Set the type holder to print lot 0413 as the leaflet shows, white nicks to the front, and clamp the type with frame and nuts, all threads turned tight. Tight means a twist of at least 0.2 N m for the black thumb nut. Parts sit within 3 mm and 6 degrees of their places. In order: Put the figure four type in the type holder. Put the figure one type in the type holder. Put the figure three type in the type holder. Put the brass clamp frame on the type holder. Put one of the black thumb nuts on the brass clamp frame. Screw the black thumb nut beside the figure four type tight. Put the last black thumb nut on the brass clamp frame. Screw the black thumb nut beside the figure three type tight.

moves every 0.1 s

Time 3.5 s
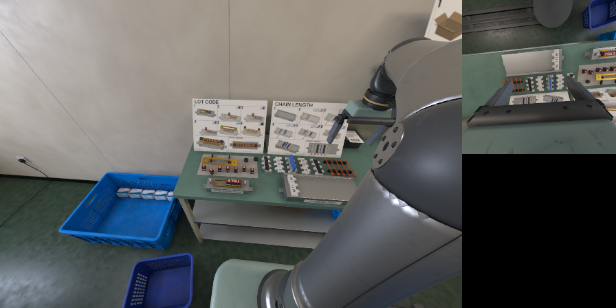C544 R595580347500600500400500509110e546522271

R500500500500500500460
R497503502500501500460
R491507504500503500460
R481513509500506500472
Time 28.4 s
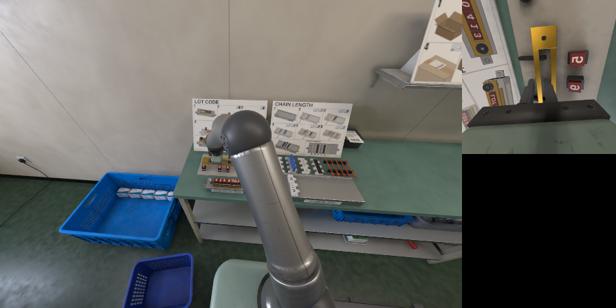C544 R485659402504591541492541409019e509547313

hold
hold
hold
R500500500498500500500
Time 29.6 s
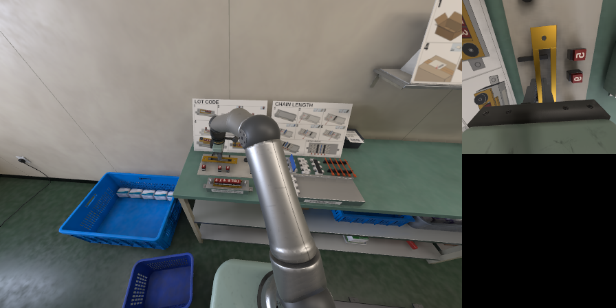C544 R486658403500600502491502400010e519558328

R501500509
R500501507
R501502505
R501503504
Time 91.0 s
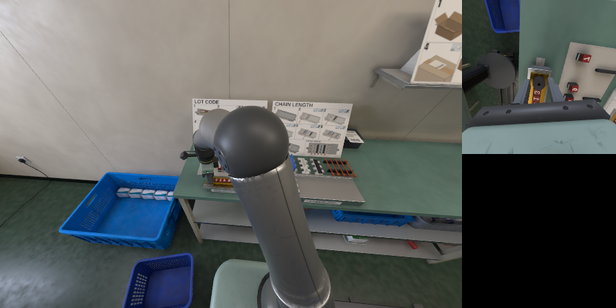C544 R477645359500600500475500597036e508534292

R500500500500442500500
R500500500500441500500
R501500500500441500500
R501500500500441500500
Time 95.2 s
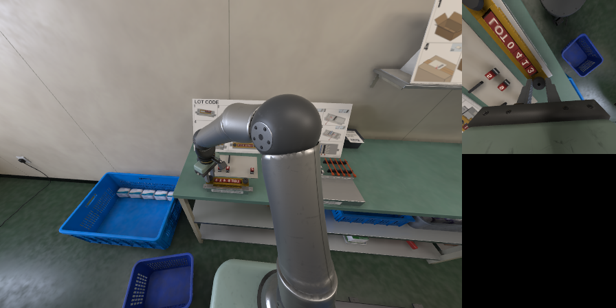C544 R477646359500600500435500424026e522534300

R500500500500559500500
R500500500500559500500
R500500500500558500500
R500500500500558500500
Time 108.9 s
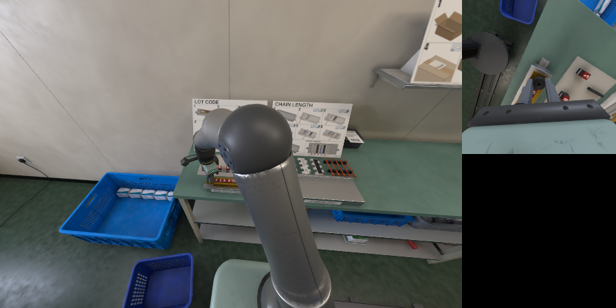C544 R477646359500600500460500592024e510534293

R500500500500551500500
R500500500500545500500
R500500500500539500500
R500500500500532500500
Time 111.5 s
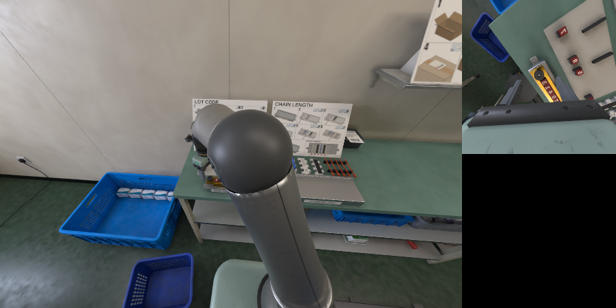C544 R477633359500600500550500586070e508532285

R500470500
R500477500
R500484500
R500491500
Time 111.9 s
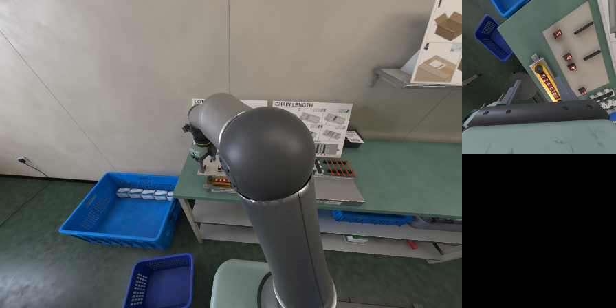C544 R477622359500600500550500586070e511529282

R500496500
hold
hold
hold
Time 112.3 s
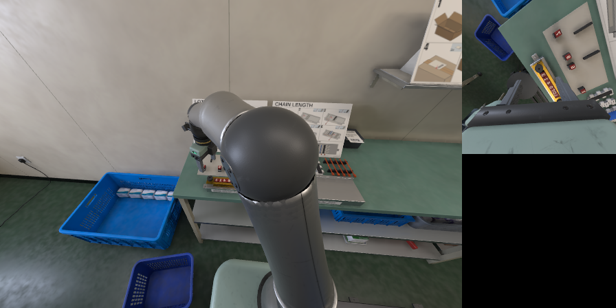C544 R477621359500600500550500586070e511529282

hold
hold
hold
hold
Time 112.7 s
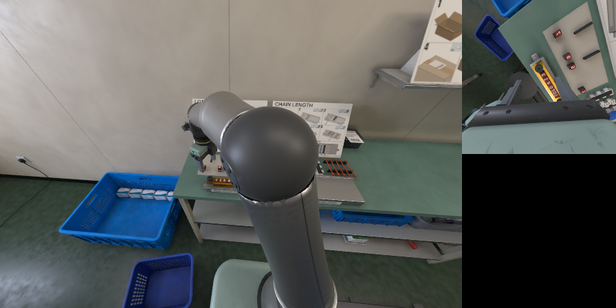C544 R477621359500600500550500586070e511529282

hold
hold
hold
hold
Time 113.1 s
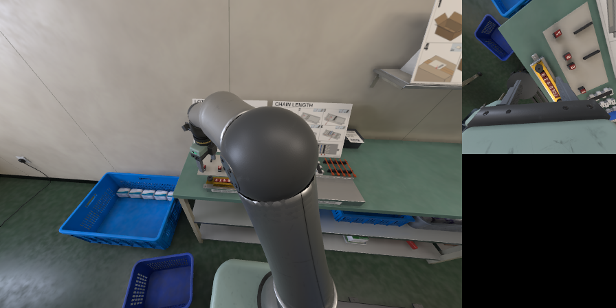C544 R477621359500600500550500586070e511529282

done
